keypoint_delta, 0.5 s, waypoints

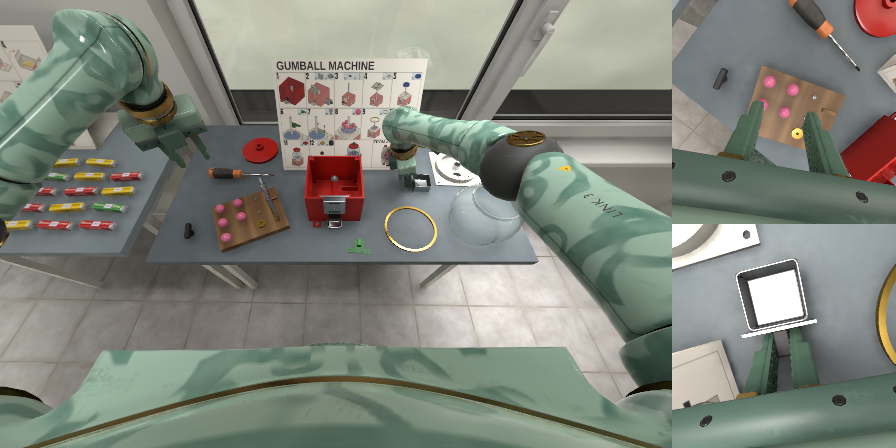R 226 539 471, 33 94 -2, -6 0 -100, 13. L -304 338 362, -11 98 18, 86 1 51, 40. Base. Head 0 60. Camera 559, 0 86 50, 100 0 0

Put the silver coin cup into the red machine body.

R498458497500500466492500494 B500500500
